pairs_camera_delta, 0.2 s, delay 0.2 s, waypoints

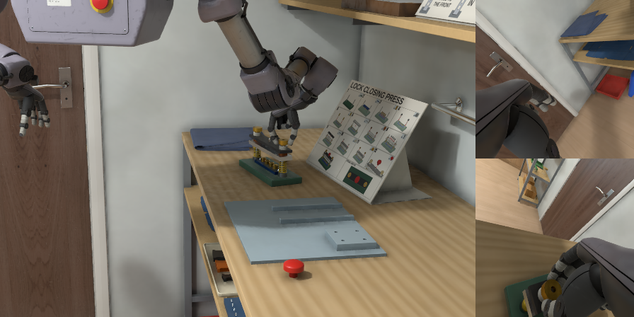R 132 -52 1910, 0 97 26, -89 -11 43, 23, tips 14 27 124, 22 67 125, 5 64 125, -11 40 65, -27 37 58. L -559 -85 1820, -1 96 27, -21 26 -94, 96, tips 15 12 123, 26 -105 124, 5 -106 125, -16 -106 122, -40 -102 103. Base. Camera 589, 1 -96 -27

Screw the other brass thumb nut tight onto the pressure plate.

R: position x=-1 y=+1 z=-1 rotation rx=+0.0 ry=+49.3 rz=+13.6 grip=-15 thumb thumb_x=+4 thumb_y=+16 thumb_z=-4 index index_x=-1 index_y=-9 index_z=-2 middle middle_x=+0 middle_y=-9 middle_z=-3 ring ring_x=+0 ring_y=+0 ring_z=-3 little little_x=+0 little_y=+0 little_z=-3 | L: position x=+0 y=+0 z=+0 rotation rx=+0.0 ry=+0.0 rz=+0.1 thumb thumb_x=+0 thumb_y=+0 thumb_z=+0 | base forward=+0 left=+0 turn_left=+0.0
